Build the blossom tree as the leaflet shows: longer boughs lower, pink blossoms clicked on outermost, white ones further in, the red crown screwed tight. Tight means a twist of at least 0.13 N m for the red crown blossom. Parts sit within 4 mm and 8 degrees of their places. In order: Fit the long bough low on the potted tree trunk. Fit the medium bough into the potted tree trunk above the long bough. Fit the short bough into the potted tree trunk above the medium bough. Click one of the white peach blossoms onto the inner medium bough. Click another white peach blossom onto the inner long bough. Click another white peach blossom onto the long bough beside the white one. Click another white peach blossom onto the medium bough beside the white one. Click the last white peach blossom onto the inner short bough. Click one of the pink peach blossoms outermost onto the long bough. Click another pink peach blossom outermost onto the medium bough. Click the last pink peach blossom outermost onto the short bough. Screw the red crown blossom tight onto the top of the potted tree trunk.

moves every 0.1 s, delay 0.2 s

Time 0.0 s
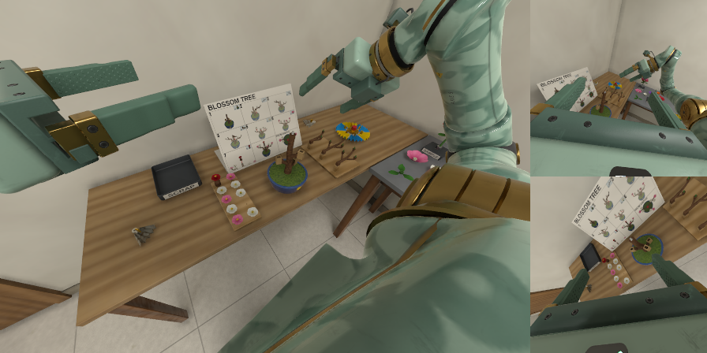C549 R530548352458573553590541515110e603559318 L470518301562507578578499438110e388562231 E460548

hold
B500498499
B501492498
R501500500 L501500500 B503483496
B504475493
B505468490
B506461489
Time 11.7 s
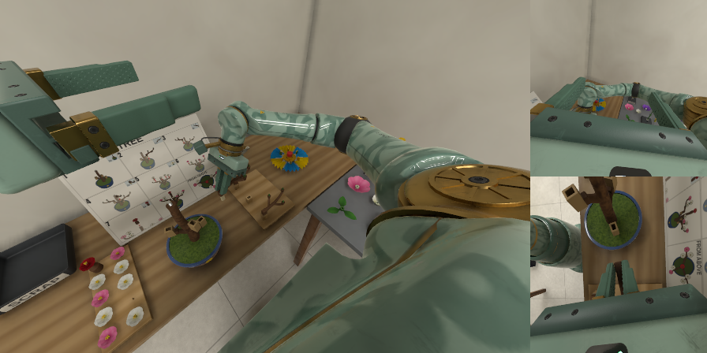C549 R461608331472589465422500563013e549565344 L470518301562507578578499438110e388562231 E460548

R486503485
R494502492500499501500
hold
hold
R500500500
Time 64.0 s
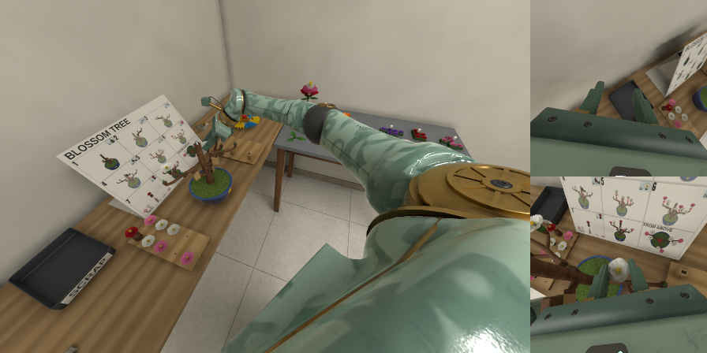C549 R439608384432572486480500598033e531558345 L329565267468567567591500542050e378551169 E460548

R501500500
hold
R500499500500500500510
hold
hold
hold
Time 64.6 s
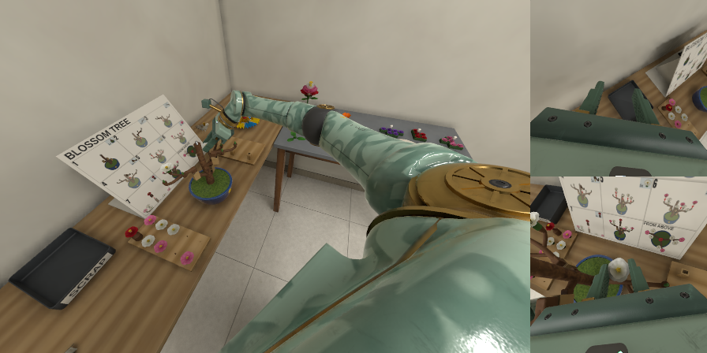C549 R439609384432572486480500598042e531559345 L329565267468567567591500542050e378551169 E460548

hold
R501493499
R501487499
R501485499
R500487500
R500490500
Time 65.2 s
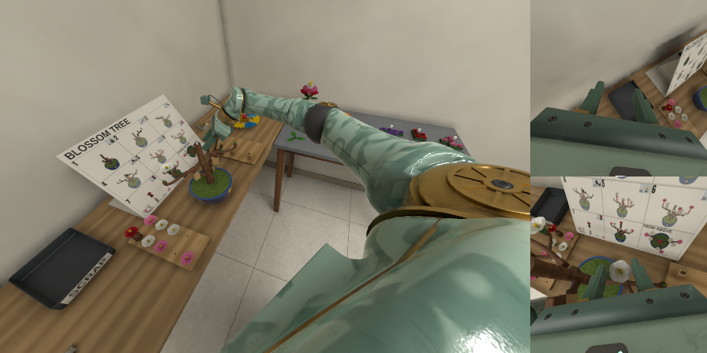C549 R439606384432572486480500598043e531557345 L329565267468567567591500542050e378551169 E460548

R500495500500500500460
R501500500500500500460
R501503500500500500468
R500507499
R500510499
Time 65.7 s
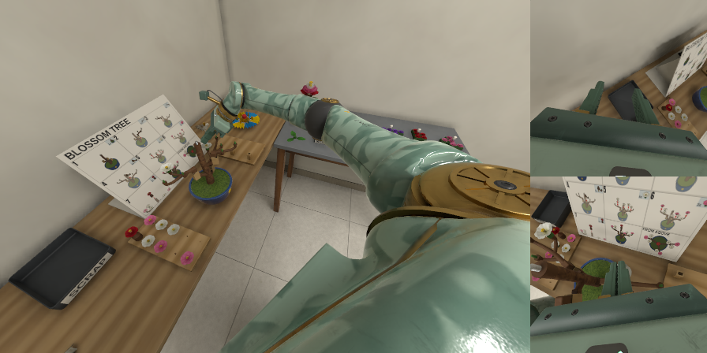C549 R439603384432572486480500598000e532556346 L329565267468567567591500542050e378551169 E460548

R500511500
R501511500
R501511499
hold
hold
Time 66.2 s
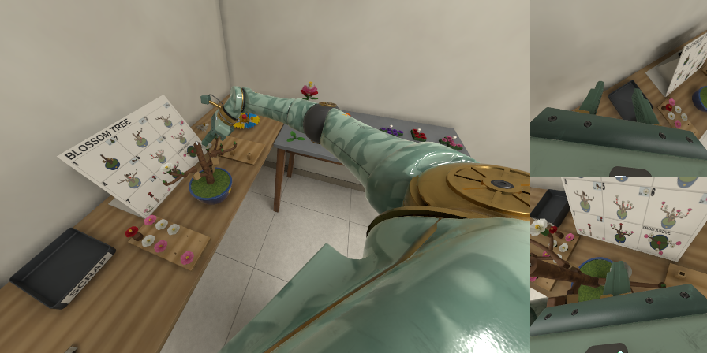C549 R439606385431571486480499598000e531558345 L329565267468567567591500542050e378551170 E460548

hold
R501499499
R501486499500500498510
R500468499500500499507
R501453498500500500504
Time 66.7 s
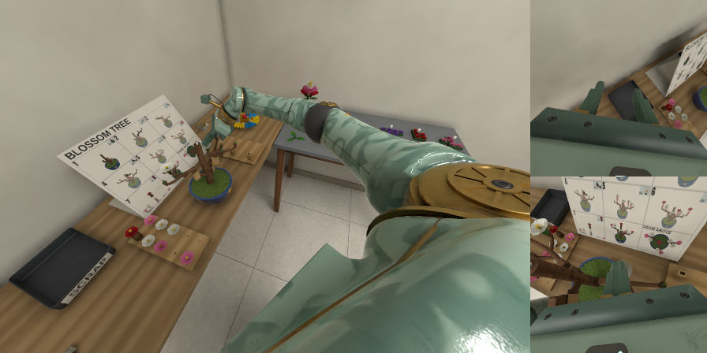C549 R439605384431571486480500598000e532557345 L329565267468567567591500542050e378551169 E460548

R500448495
R499448493500499500505
R498449490
R498448487500500500505
R497449483
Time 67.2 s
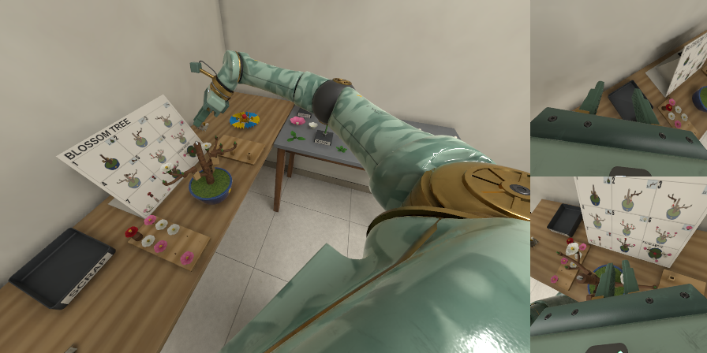C549 R439580382432572486479499598014e535546347 L329565267468567567591500542050e378551169 E460548

R496451479499500501506
R494455474
R493458469500499500505
R492465462
R491473457500500500505
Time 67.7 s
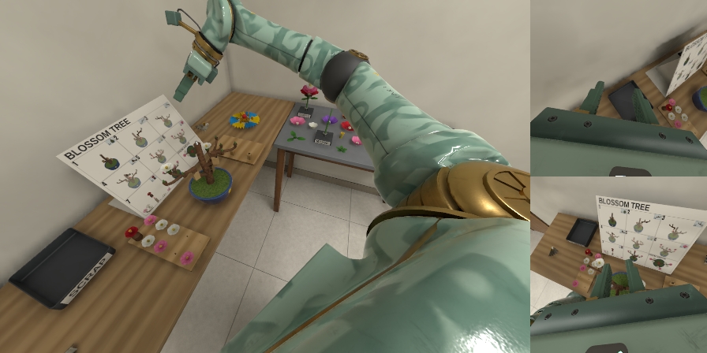C549 R436554371431571486480500598030e537534348 L329565267468567567591500542050e378551169 E460548

R490487453e503491499
R489500451499499501505
R489514453
R490525457500500500505
R491533462500500500500
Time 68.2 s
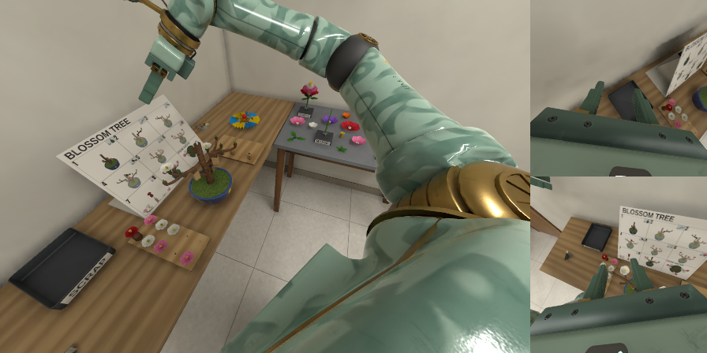C549 R431546347431571486480500598040e538528347 L329565267468567567591500542050e378551169 E460548

R492539466
R493544471
R494546476
R495547480
R496549483
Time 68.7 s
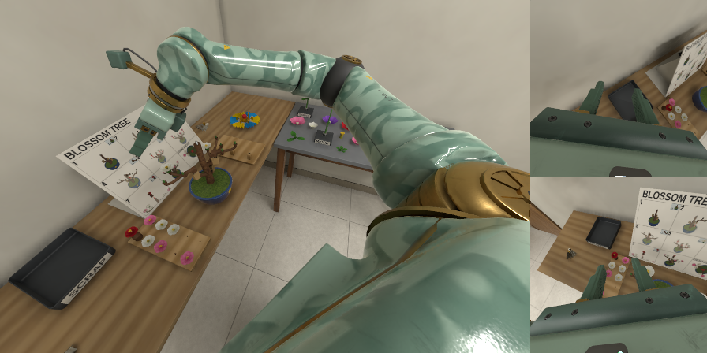C549 R426566328431571486480500598045e536536348 L329565267468567567591500542050e378551169 E460548

R496550485
R496551487
R497551490
R498552492500500501500
R499552494e497527493
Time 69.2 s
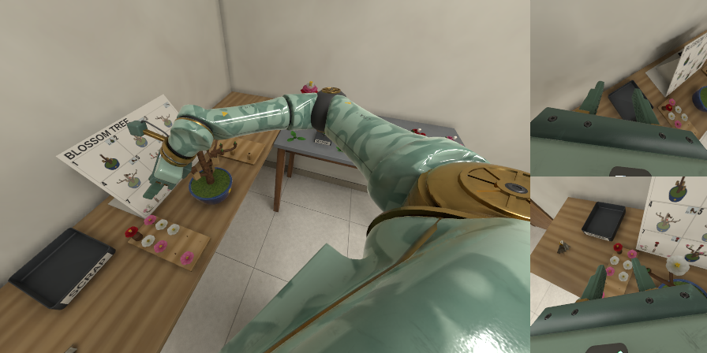C549 R424593320431571486479500598045e532550347 L329565267468567567591500542050e378551169 E460548

R499551495
R499549497
R499546498
R500535499
R500523500
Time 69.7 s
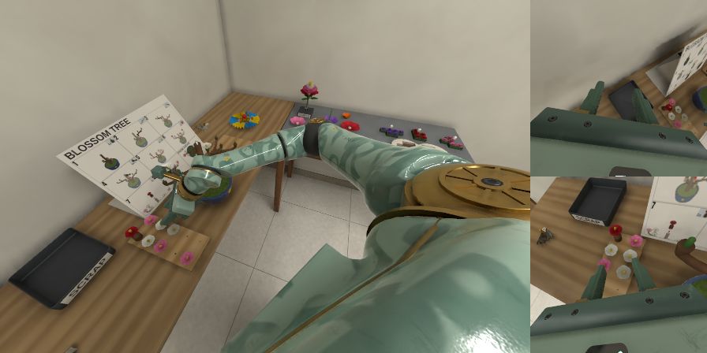C549 R423621317430570485479500598045e530566342 L329565267468567567591500543050e378551169 E460548

R500511500
hold
hold
R501499500
hold
R499505500
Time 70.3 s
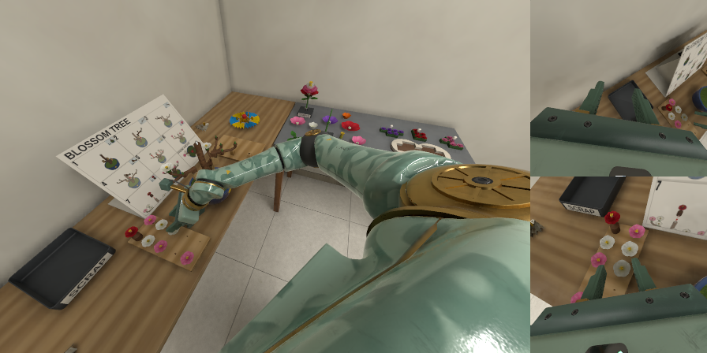C549 R422630316430570485479500598045e529572339 L329565267468567567591500542050e378551169 E460548

R495514499
R493521498
R493524499500501500500
R494522499
R496518499e492506495
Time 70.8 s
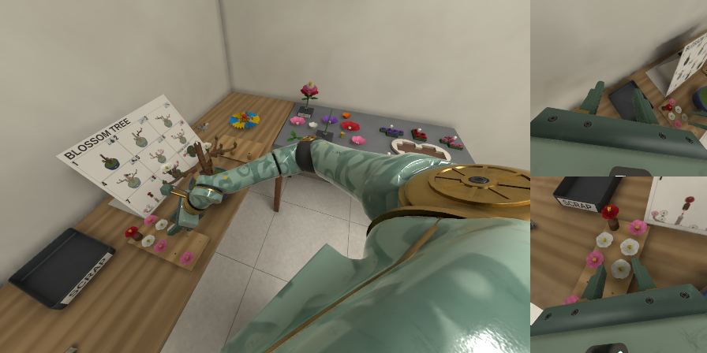C549 R420637316430570485479500598045e527575337 L329565267468567567591500543050e378551169 E460548

R498511500e494502497
R499504500
hold
hold
R500500500500500500487
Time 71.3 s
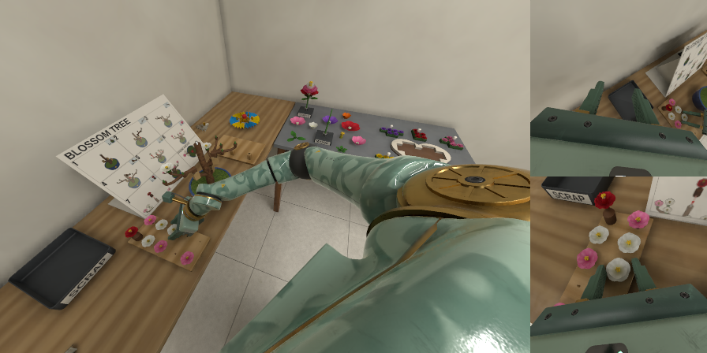C549 R418644316430570486480500598045e524578334 L329565267468567567591500543050e378551169 E460548

hold
hold
hold
R501499500500500500496
hold
hold
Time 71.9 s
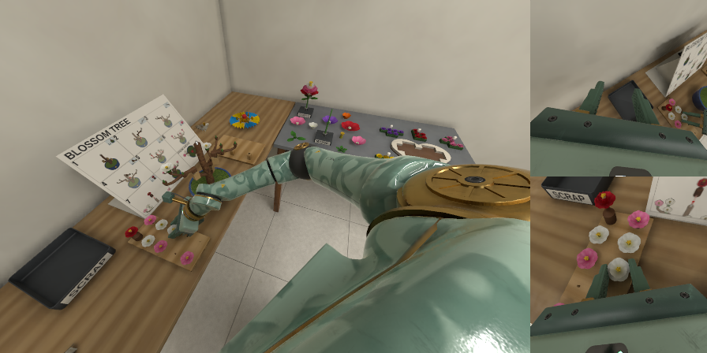C549 R418644316430570486480500598034e524578334 L329565267468567567591500542050e378551169 E460548

R500499500500500500496
R500500500500500500490
hold
hold
R500500500500500500504
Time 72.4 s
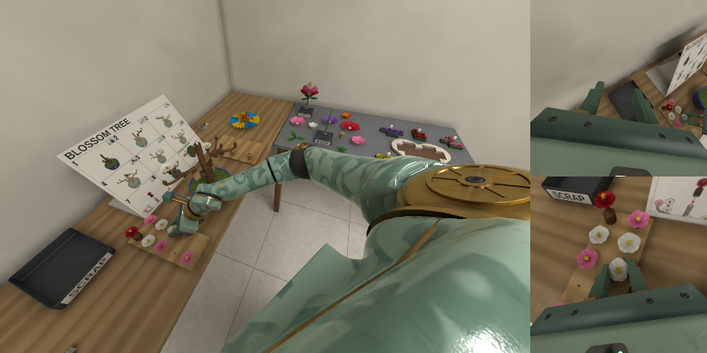C549 R418644316430570486480500598029e524578335 L329565267468567567591500542050e378551169 E460548

hold
hold
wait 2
R501499500500500500497
R501499500500500500509
R500500500
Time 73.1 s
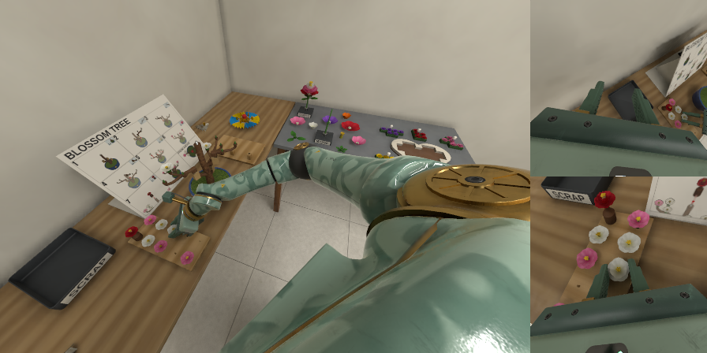C549 R418644316430570486480500598033e524578335 L329565267468567567591500542050e378551169 E460548

R500500500500500500490
hold
hold
hold
R500499500500500500504
hold
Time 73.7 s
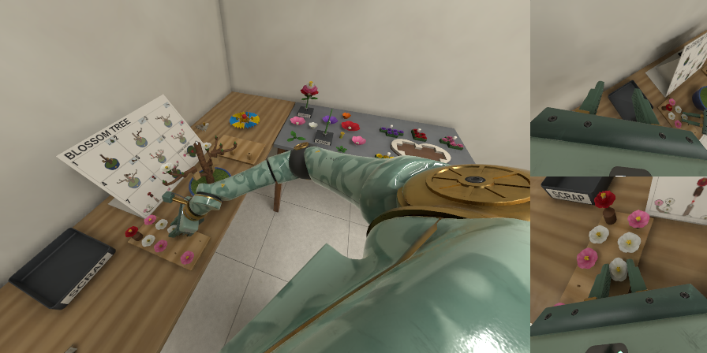C549 R418644316430570486480500598028e524578335 L329565267468567567591500542050e378551169 E460548

hold
hold
R501490499
R502479499500500500497
R504466499500501500509
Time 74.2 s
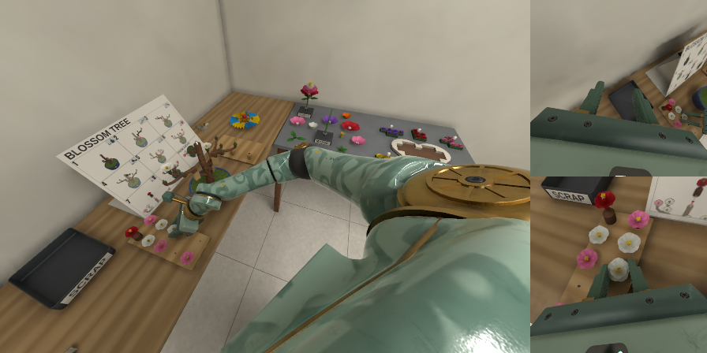C549 R418643316430570485480500598033e524578335 L329565267468567567591500542050e378551169 E460548

R507458498
R510452500500502500500
R512450504500502500500
R514450508500502500500e516471514
R515451511499502500500e517470513
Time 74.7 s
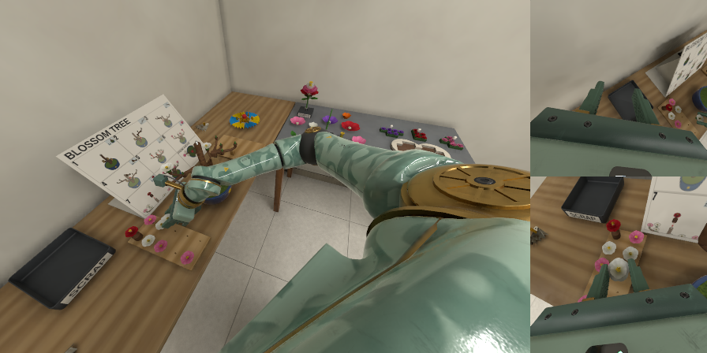C549 R421625316430570487482500598033e529571340 L329565267468567567591500542050e378551169 E460548

R517453515499503500500e520471511
R519455520500503500500
R520458525500503500500
R522462528500503500500
R523465532500503500500
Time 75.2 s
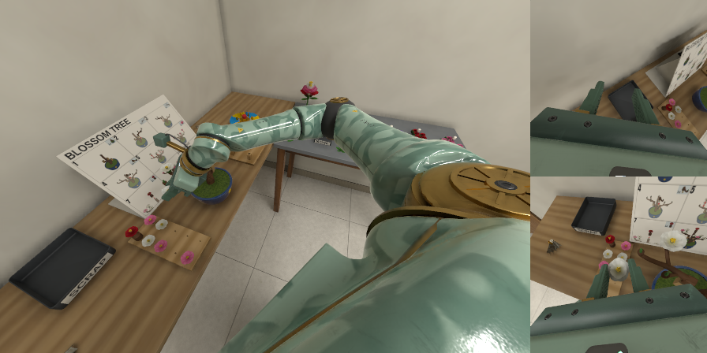C549 R431597325429570492488500599033e539556346 L329565267468567567591500542050e378551169 E460548

R524470535500503500500
R525474539500503500500
R526479542500503500500
R525485543500503500500
R525490544500504500500
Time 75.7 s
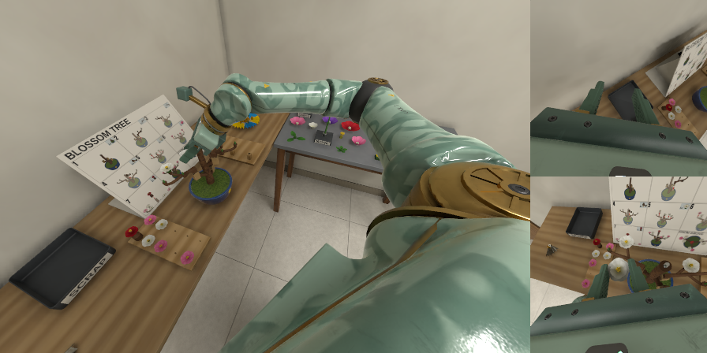C549 R444581344429570496494500600033e554546348 L329565267469567567591500542050e378551169 E460548

R524496546500504500500
R524502547500503500500
R523508546500503500500
R521515545501503500500
R518524542501503500500
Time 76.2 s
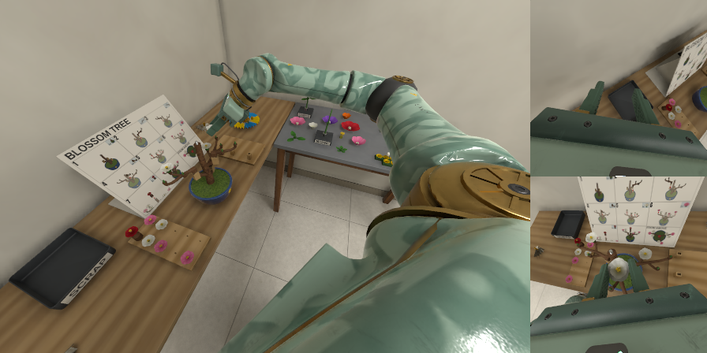C549 R457578369428570499500501600033e564544346 L329565267468567567591500542050e378551169 E460548

R515531538501503500500
R509536530501503500500
R504539520500503500500
R500533511500502500500e492511500
R498522504
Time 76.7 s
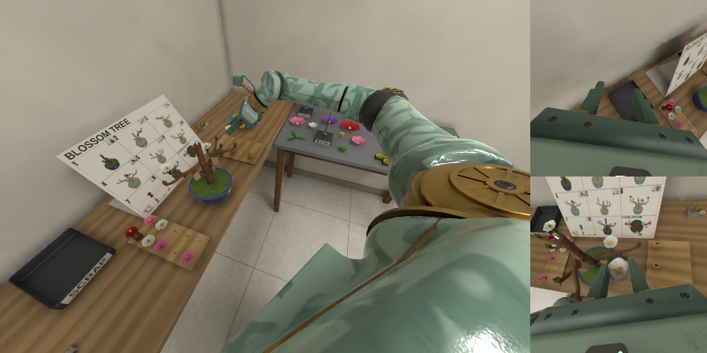C549 R464592388428570503504500600033e563550345 L329565267468567567591500542050e378551169 E460548

R499510501
R500503500
R500500499
hold
hold
hold
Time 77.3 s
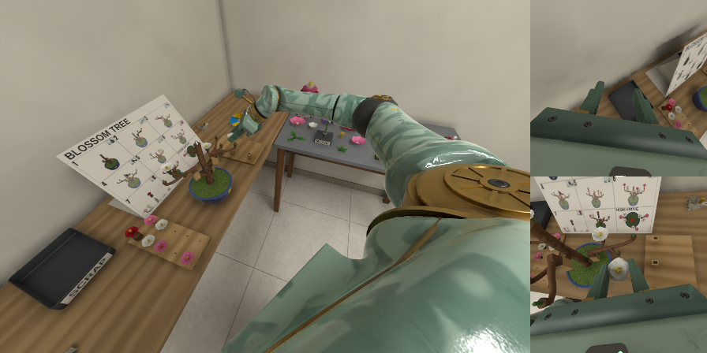C549 R464603391428570504505500600033e560554345 L329565267468567567591500542050e378551169 E460548

R493501500
R485503501
R480504501
R479504501
R481504501
R483505501
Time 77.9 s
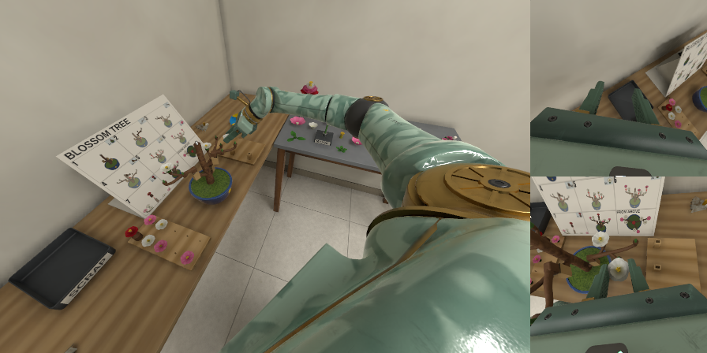C549 R458604391429570503505500600033e555555346 L329565267468567567591500543050e378551169 E460548

R490507500
R496508500
R500507500
R501507500
hold
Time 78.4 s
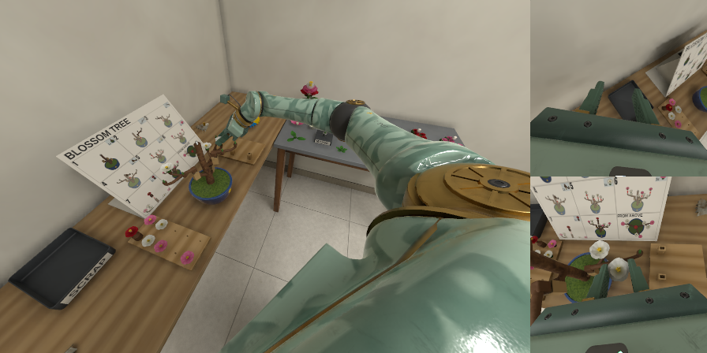C549 R451608392429570504505500600033e547557346 L329565267468567567591500542050e378551169 E460548

hold
hold
hold
hold
R500500500500500500510
hold
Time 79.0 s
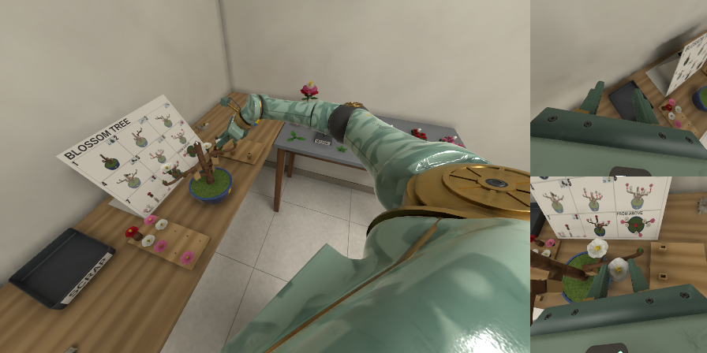C549 R451610392429570504505500600033e547558346 L329565267468567567591500542050e378551169 E460548

hold
hold
R500496499
R500489499
R501485500
R501485500
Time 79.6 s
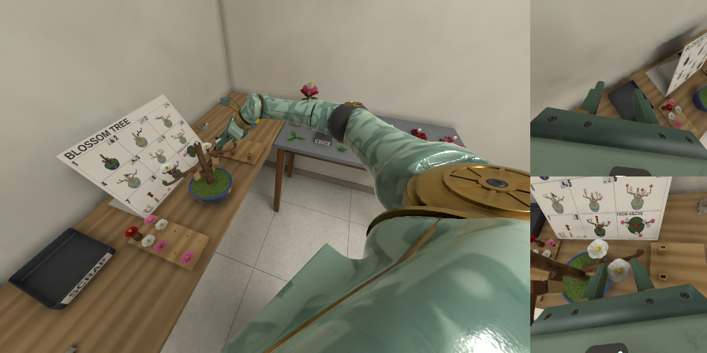C549 R451609392429570504505500600043e547558346 L329565267468567567591500542050e378551169 E460548

R500488499
R500493499
R500498500500500500460
R500501500500500500460
R500504500500500500460
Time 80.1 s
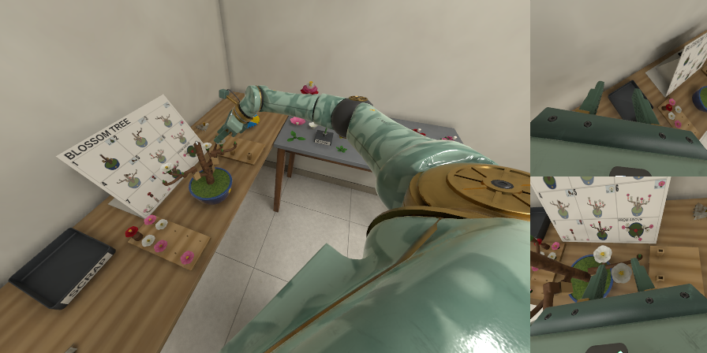C549 R451603392429570504505500600043e548555347 L329565267468567567591500542050e378551169 E460548

R501507499
R501508499
R500508500
R500509500
R500511499
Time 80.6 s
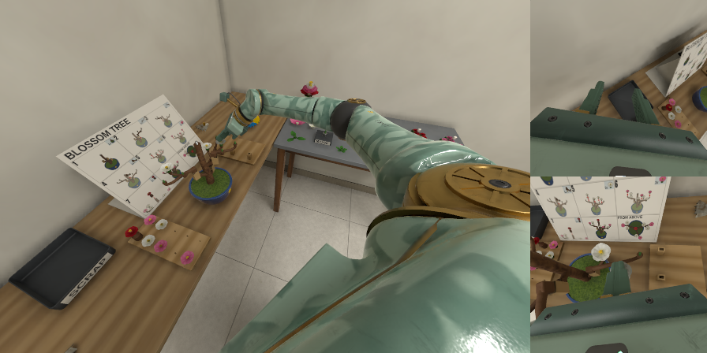C549 R451606392429570504506500600000e548556346 L329565267468567567591500542050e378551169 E460548

R501511499
hold
hold
hold
R501498499 L506497498
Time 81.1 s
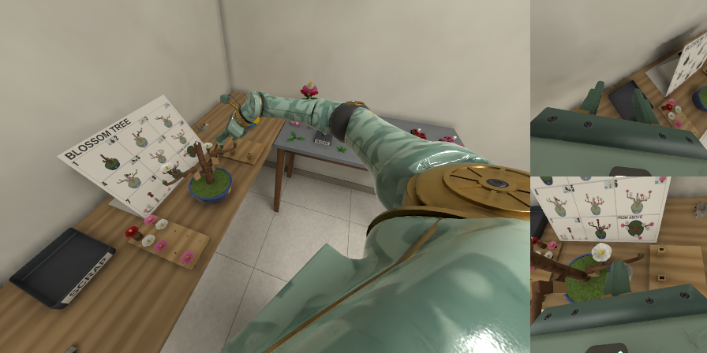C549 R451607392428569504506500600000e547558347 L329565267468567567591500542050e378551170 E460548

R501486499500500498509 L513495495
R500470496500500499500 L520497492
R500459489500499500511 L524500490
R501459477500498500500 L521503491
R501465466500498500510 L514505494
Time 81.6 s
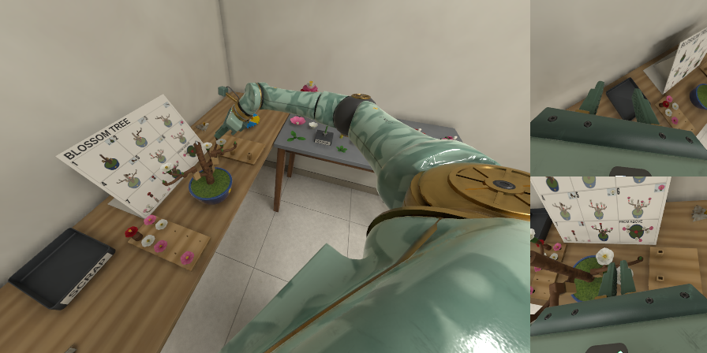C549 R451598390429570504505500600016e549554347 L335564264468567567590500543050e380550165 E460548

R501476457500498500500 L507504498
R500485451499497500510
R500493449499497500500
R501501448500497499510
R501509448500497499500
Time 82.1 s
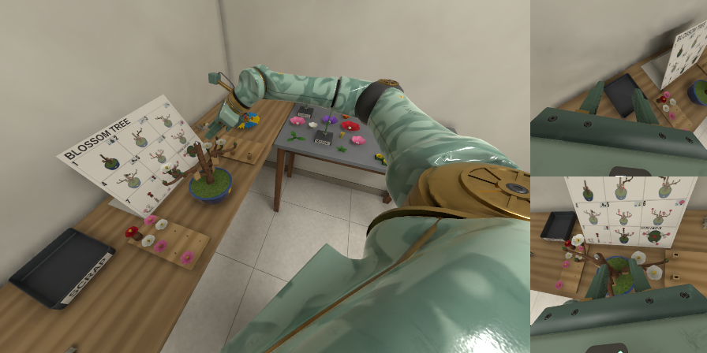C549 R451585372428570502502500600036e559546347 L341565263468567567590500543050e381548160 E460548

R500514450499496500500e504501499
R500521453499496500500e502505499
R501527455500497500500
R501533460500497500500
R501538465
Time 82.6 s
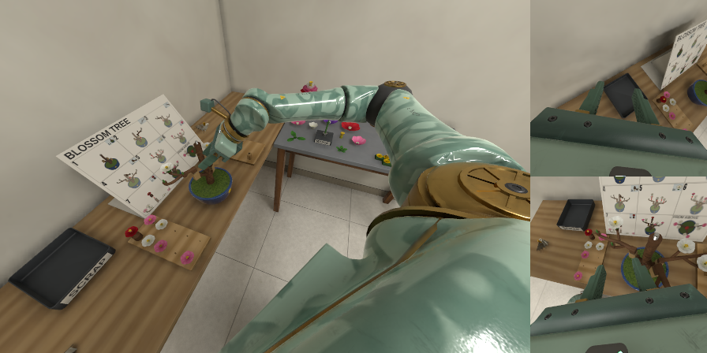C549 R452592343429570498496499600046e564547346 L340565263468567567591500542050e381548160 E460548

R500540473500498499500
R500539480500498499500
R501532487
R501522493500499500500
R501511497
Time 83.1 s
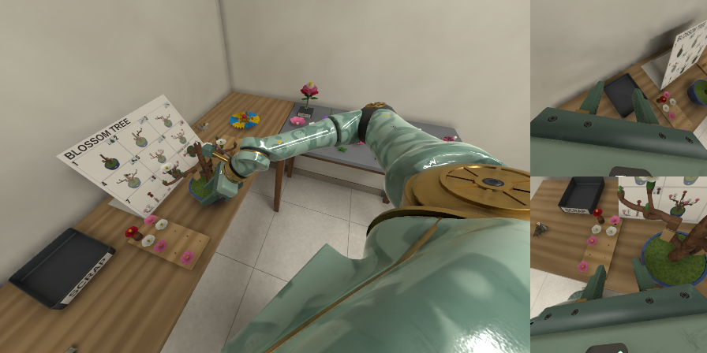C549 R452612328430571495493500600046e561558344 L340565263468567567591500542050e381548160 E460548

hold
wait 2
R500499500
B500501499
B500507493
B499517481
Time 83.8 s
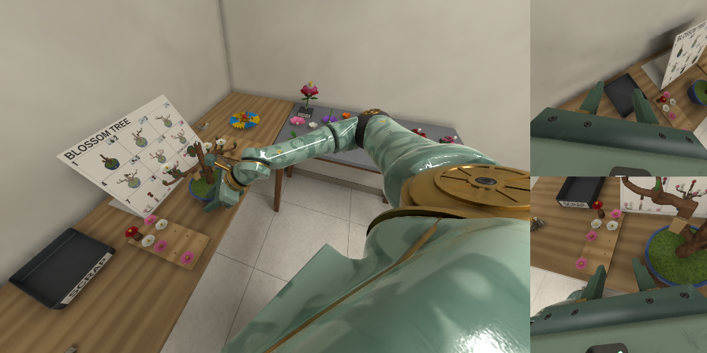C549 R452616327430571495492499600046e561561344 L340565263468567567591500542050e381548160 E460548

B499529467
R499499499500500500500 B500538457
B500544451
B500546449
B500544451
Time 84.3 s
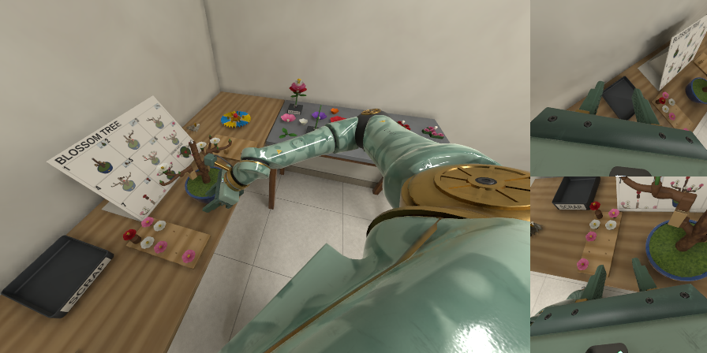C549 R452616327429571494492500600046e560561344 L340565263468567567591500543050e381548160 E460548

B500539457
B499530467
L501499500 B499518479
hold
hold
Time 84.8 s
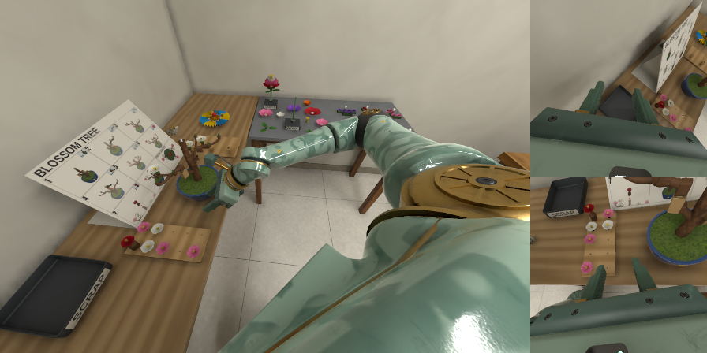C549 R452616327430571495492500600046e561561344 L341566263469567567591500542050e382548160 E460548

R501500500
hold
hold
hold
hold
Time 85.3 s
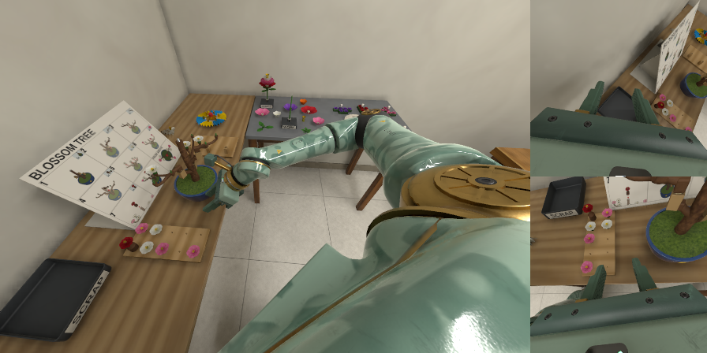C549 R452616327429571494492500600046e560561344 L340565262468567567591500542050e381548160 E460548

R493495498
R483492495
R470497493
R461504491
R456509490
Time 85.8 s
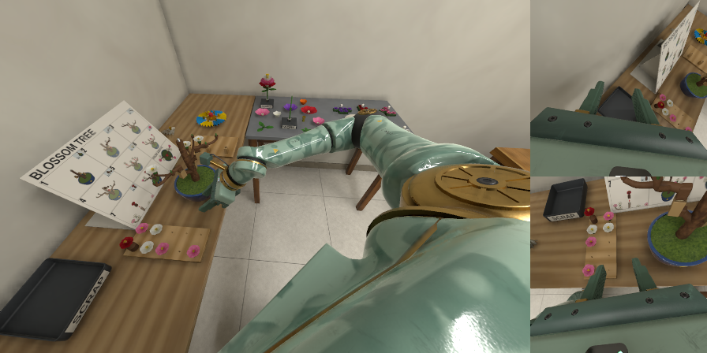C549 R449614326429571494492500600046e557561344 L340565262468567567591500543050e381548160 E460548

R455513489
R456515489500500500500e454512491
R456517490e455510489
R459519491
R465520492
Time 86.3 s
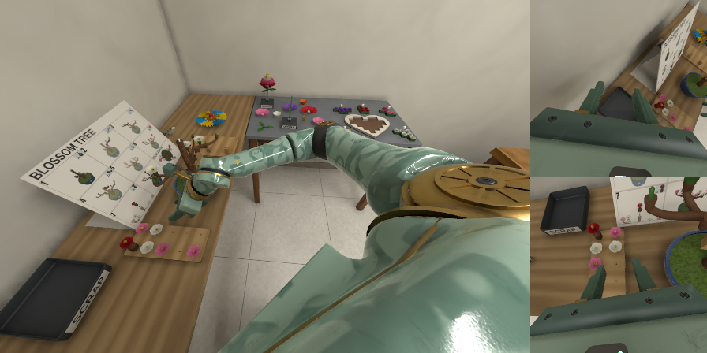C549 R425620320430571494491500600046e533568342 L340565262468567567590500543050e381548160 E460548

R476517495
R485513497
R494508499
hold
hold
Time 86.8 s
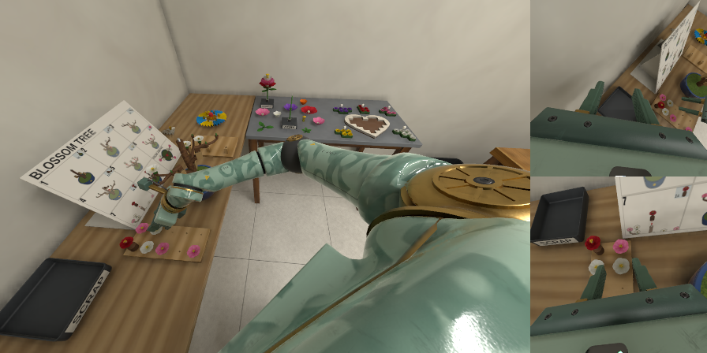C549 R409629317430571494491500600046e517573335 L341565262468567567591500543050e382548160 E460548

hold
R496509499
R492519499
R491524499
R492523500
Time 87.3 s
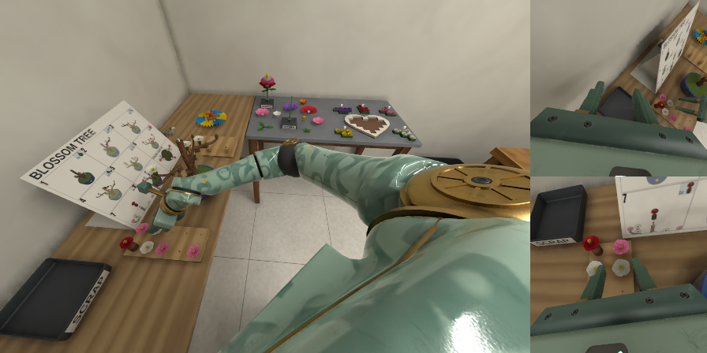C549 R407633316430571494492500600046e516575334 L340565262468567567591500543050e381548160 E460548

R495519500
R497515500
R498508500
hold
R501500500
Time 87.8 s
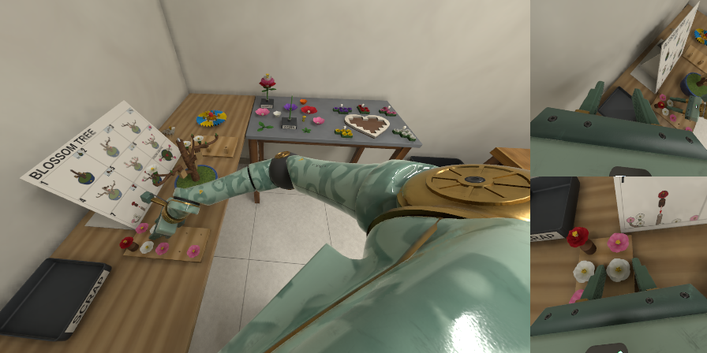C549 R404643316430571494491500600046e511580328 L340565262468567567591500543050e381548160 E460548

hold
hold
R500499500500500500486
hold
hold
